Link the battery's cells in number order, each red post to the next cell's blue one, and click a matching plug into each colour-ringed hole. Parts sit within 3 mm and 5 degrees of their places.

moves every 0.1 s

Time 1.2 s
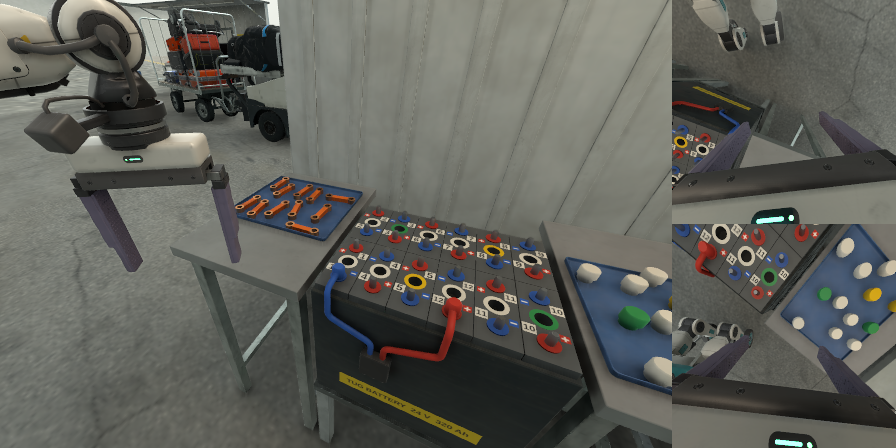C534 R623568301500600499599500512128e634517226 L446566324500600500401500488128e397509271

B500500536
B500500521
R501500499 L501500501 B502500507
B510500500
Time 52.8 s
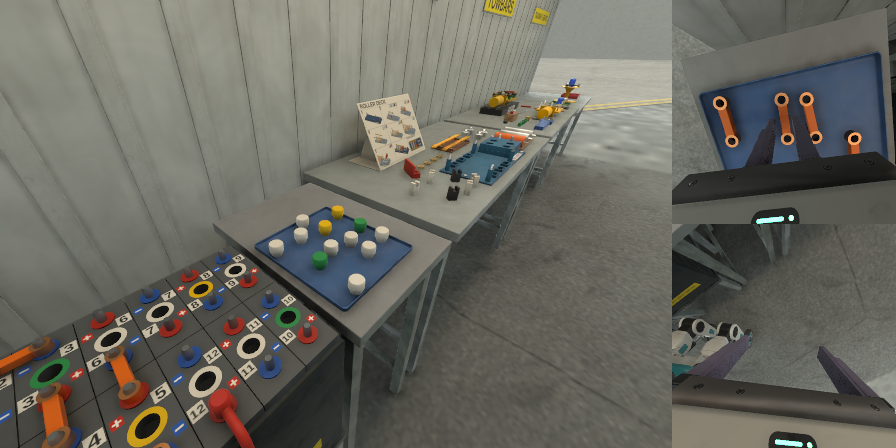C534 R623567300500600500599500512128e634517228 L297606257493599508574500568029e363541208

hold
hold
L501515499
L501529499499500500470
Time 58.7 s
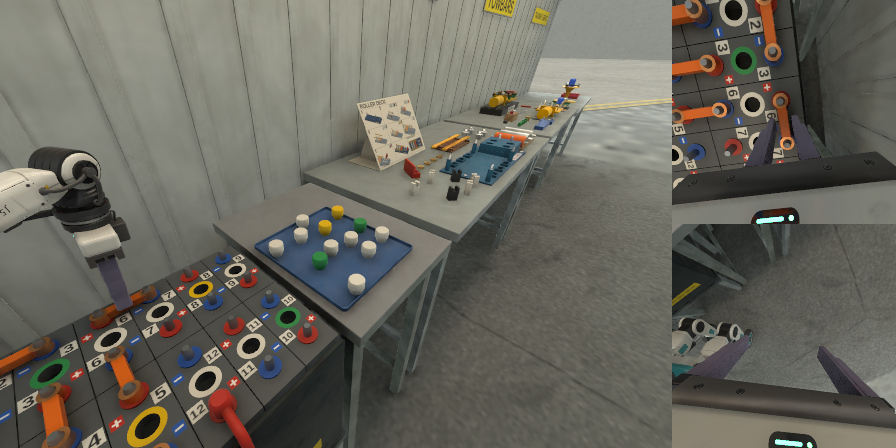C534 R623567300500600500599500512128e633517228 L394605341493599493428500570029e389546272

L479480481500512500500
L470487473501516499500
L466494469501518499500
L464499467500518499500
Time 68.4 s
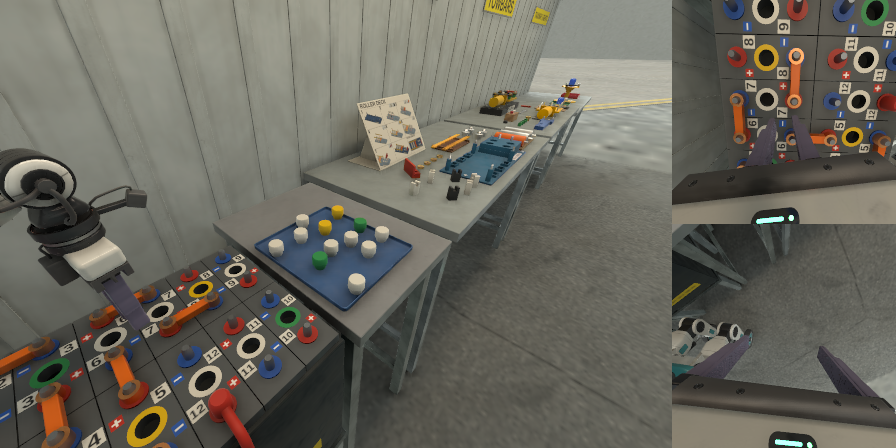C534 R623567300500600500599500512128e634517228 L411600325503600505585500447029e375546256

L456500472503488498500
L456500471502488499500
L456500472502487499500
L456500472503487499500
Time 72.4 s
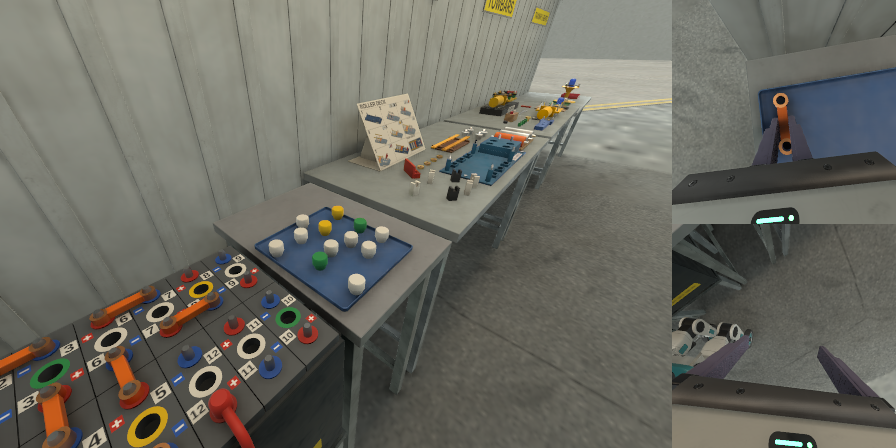C534 R623567300500600500599500512128e634517228 L273613239471591528569500572017e364541199

hold
hold
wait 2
L500491500
L502480501
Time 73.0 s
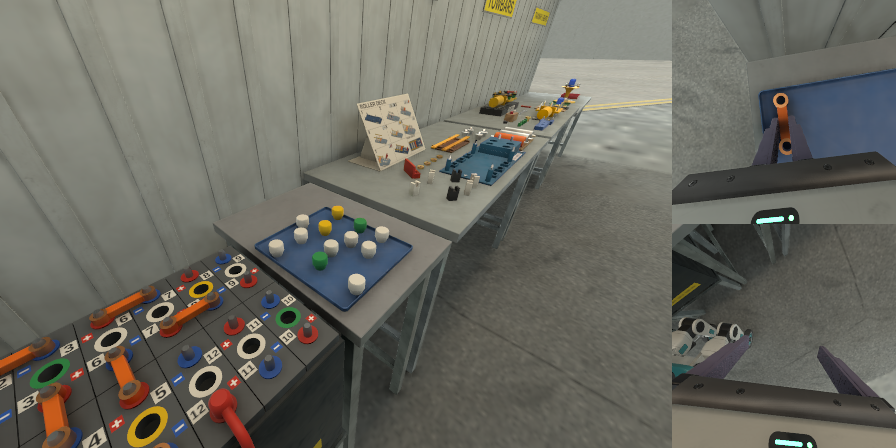C534 R623567300500600500599500513128e634517228 L273611239471591528570500572017e365541198

L508470507500504500500
L516465515500508500500
L527473524500510500500e504497482
L536485532501512500500
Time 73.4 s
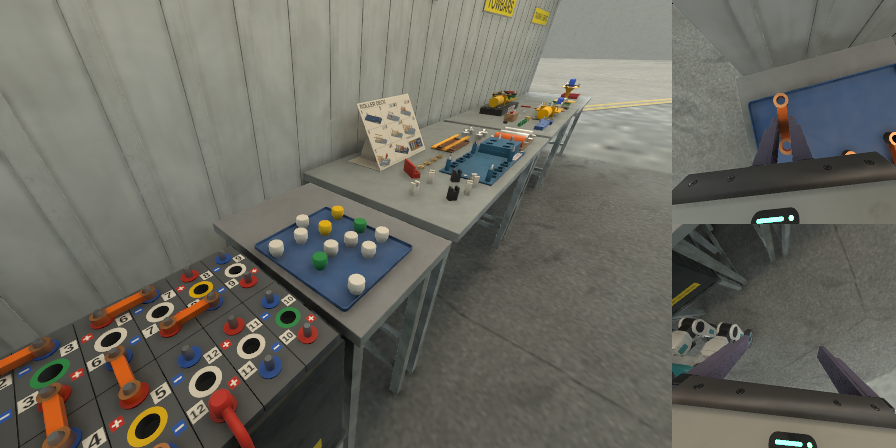C534 R623567300500600500599500512128e634517228 L282599247474591531578501563017e366539192

L541495537501513500500
L542499538500513499500
L542500539500512499500
L542500538500512499500
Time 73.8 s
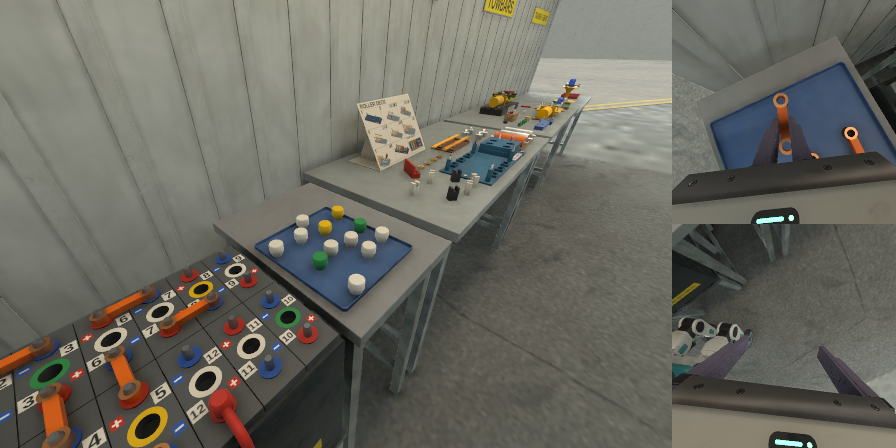C534 R623567300500600500599500512128e634517228 L300598263480592535588501548017e368537187

L542500537501513500500
L542500537501513500500e497503505
L542500537500512499500e497504508
L542500538500512499500e496503511
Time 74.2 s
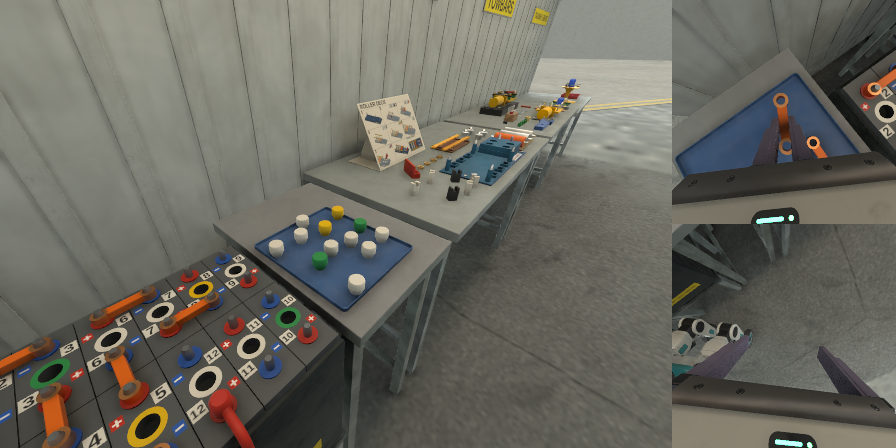C534 R623567300500600500599500513128e634517228 L318598279487591538595501531017e367538188

L542500538500513499500
L541499538501513500500
L541500537500512500500
L542500537500512500500
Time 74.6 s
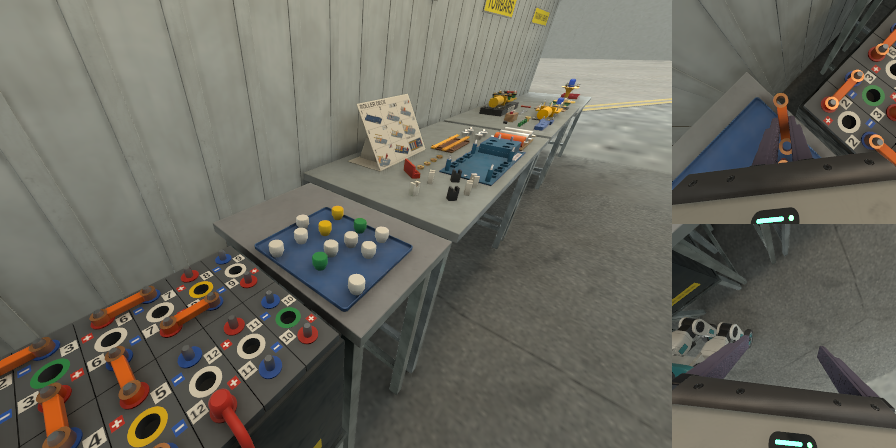C534 R623567300500600500599500512128e634517228 L337598295494592540599501512017e365539196

L542500537500512499500
L541499537501512499500
L541499537501512500500
L541500537500512500500
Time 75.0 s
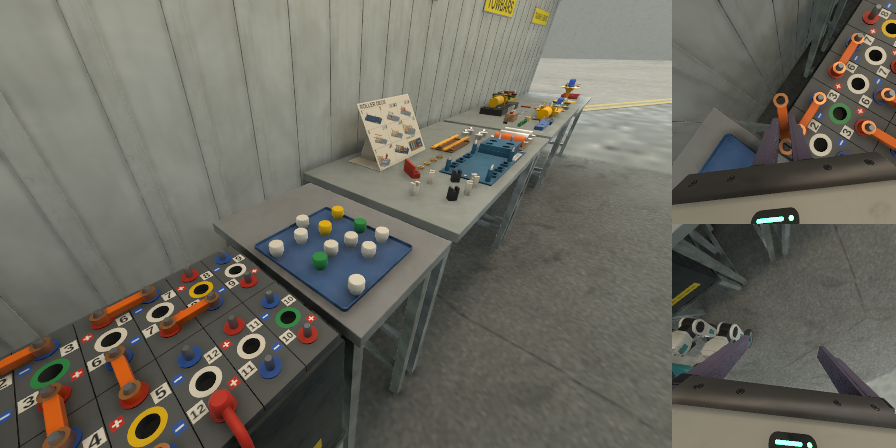C534 R623567300500600500599500513128e634517228 L355598311502591540600500494017e363541208

L541500538500512500500
L541500537501512500500
L541499537501512500500
L541499537500512500500e505504541
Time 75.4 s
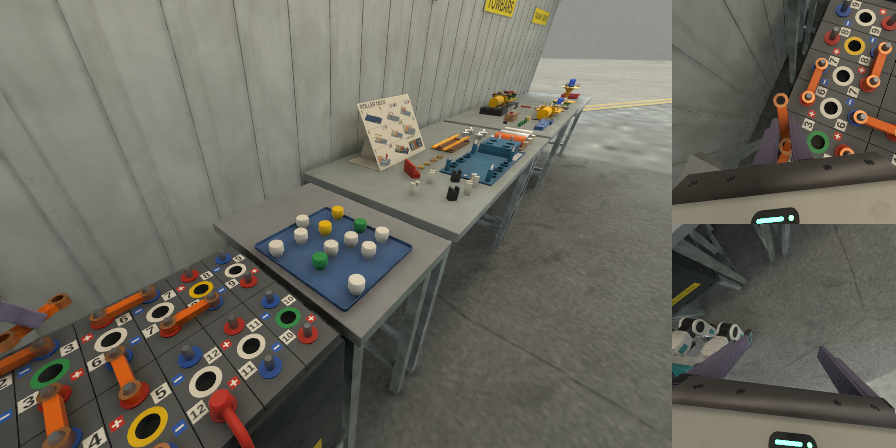C534 R623567300500600500599500513128e634517228 L373598327510591539597500476017e363544224

L541500537500512500500e507500541
L541499537501512500500e510500540
L540499537501512500500e513503541
L541500536501512500500
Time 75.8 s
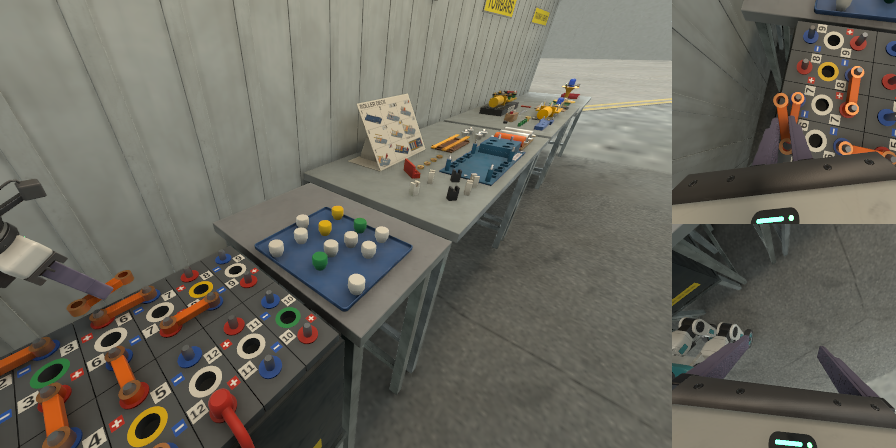C534 R623567300500600500599500512128e634517228 L391598343517592537591500458017e368545242

L541500536501512500500
L540499537500512500500
L540499537500512500500
L540499536501512500500
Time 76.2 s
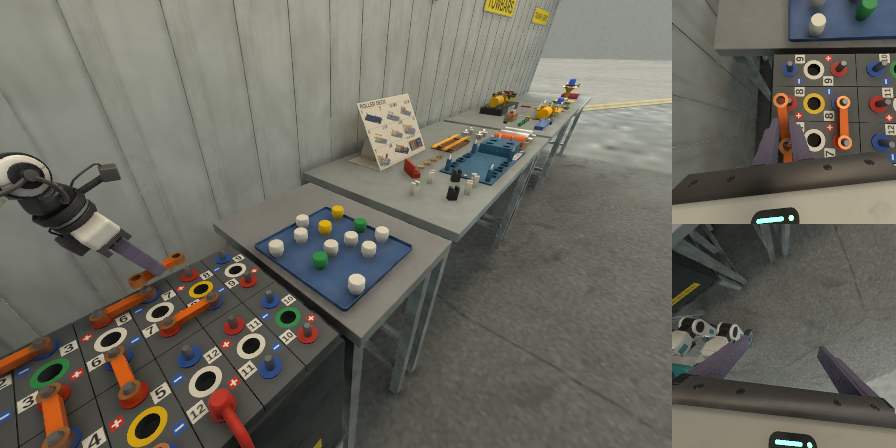C534 R623567300500600500599500513128e634517228 L409598359523592533582500442017e379546261

L538499534501511500500
L534499530501509500500
L526500523501507500500
L517501516501505500500
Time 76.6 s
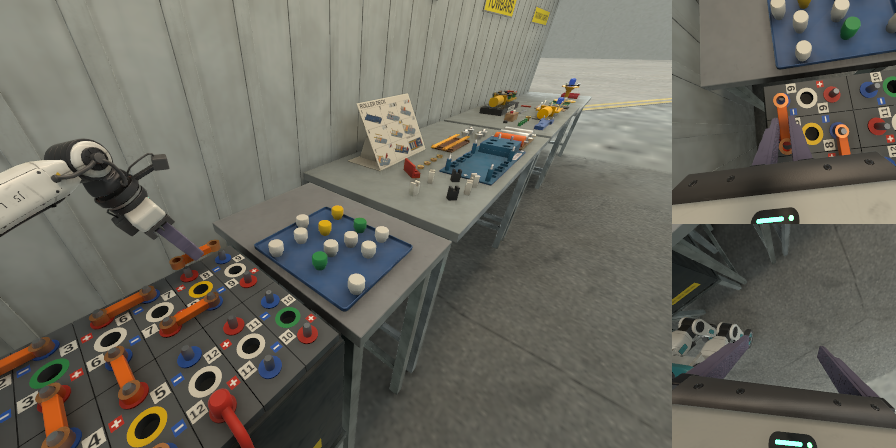C534 R623567300500600500599500513128e633517228 L422599371528591530573500432017e393545275

L508503509
L502504503
L499503500
hold
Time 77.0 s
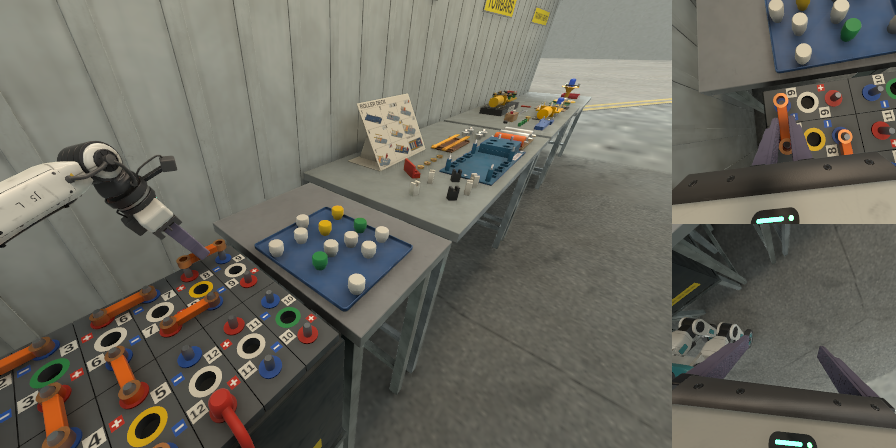C534 R623567300500600500599500512128e634517228 L423600372528591530573500431017e396546278

hold
L500503500
L499508499
L499513499
L499517500
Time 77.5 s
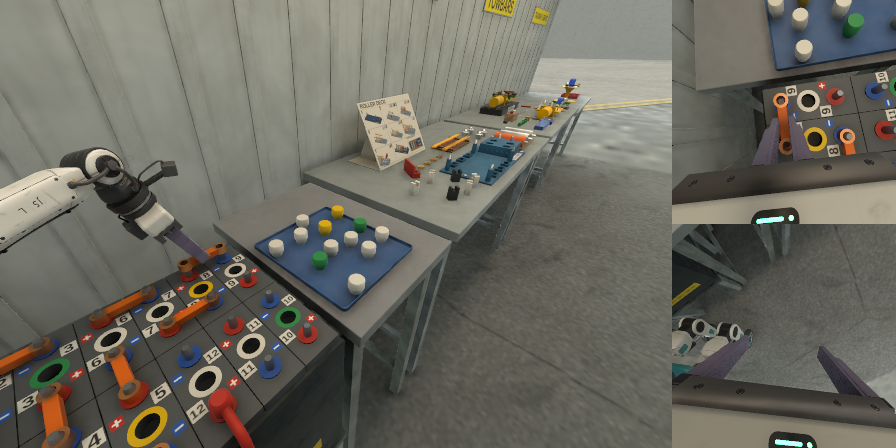C534 R623567300500600500599500512128e634517228 L423603372528591530573500431017e395547277

L500516500
L500514500499500500512
L500507500
hold
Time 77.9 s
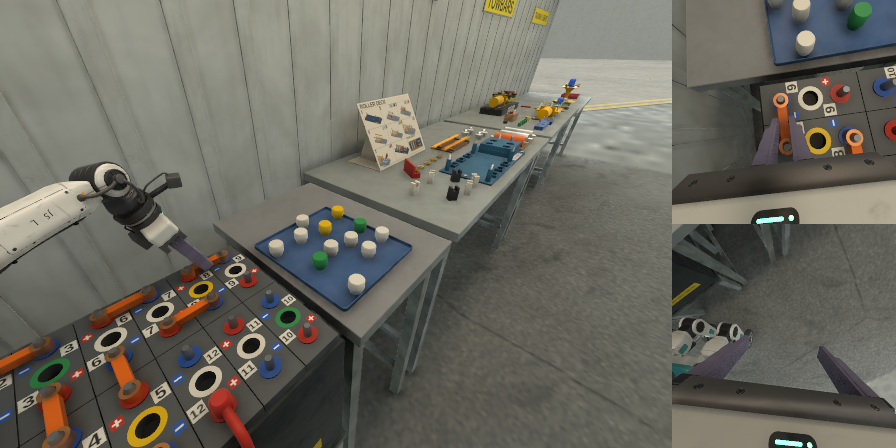C534 R623567301500600500599500512128e634517228 L423608372528591529573500431018e396549278

hold
L500501500
hold
hold
hold
